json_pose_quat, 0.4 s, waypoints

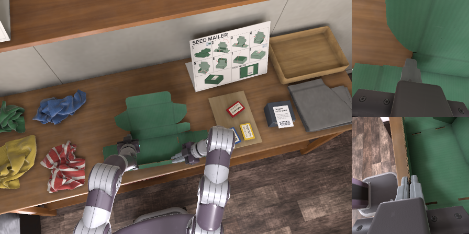R 393 -159 68, 3 76 -65, 100 -6 -3, 6. L 540 29 100, 69 -5 -72, -8 -100 -1, 0. Base. Camera 95 -93 1390, 36 -9 -93, -24 -97 0
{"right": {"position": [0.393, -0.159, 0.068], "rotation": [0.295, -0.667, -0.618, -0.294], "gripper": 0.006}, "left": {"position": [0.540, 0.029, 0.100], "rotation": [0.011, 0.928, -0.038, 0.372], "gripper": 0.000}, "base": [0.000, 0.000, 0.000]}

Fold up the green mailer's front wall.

{"right": {"position": [0.393, -0.158, 0.065], "rotation": [0.297, -0.667, -0.616, -0.296], "gripper": 0.000}, "left": {"position": [0.511, 0.032, 0.084], "rotation": [0.010, 0.928, -0.029, 0.371]}}
